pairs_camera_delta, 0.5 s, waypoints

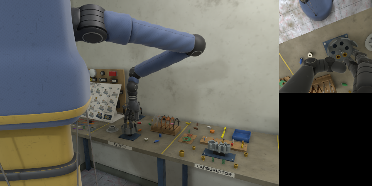R -36 215 1397, 5 97 23, -58 -16 80, 29, tips 0 33 128, 15 95 176, -15 72 180. Base. Camera 632, -4 -97 -22

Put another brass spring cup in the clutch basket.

position x=+0 y=+0 z=+0 rotation rx=+0.1 ry=+0.0 rz=+0.0 grip=-5 thumb thumb_x=+0 thumb_y=-1 thumb_z=-6 index index_x=+0 index_y=+0 index_z=+0 middle middle_x=+0 middle_y=-14 middle_z=-2 | base forward=+0 left=+0 turn_left=+0.0
